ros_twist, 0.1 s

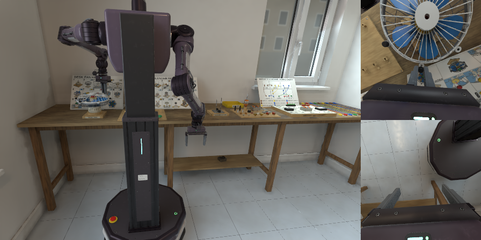R 118 -336 642, 0 0 -100, 0 100 0, 110. L 542 311 917, 0 0 -100, 50 86 0, 14. Base. Camera -990 -48 1184, 94 -15 -31, -15 -99 3

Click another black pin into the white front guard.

right_twist: {linear: {x: 0.000, y: 0.000, z: 0.000}, angular: {x: 0.00, y: 0.00, z: 0.00}}
right_gripper: {position: 0.110}
left_twist: {linear: {x: 0.002, y: -0.004, z: -0.015}, angular: {x: 0.00, y: 0.00, z: 0.00}}
left_gripper: {position: 0.000}
cmd_vel: {linear: {x: 0.000, y: 0.000}, angular: {z: 0.00}}
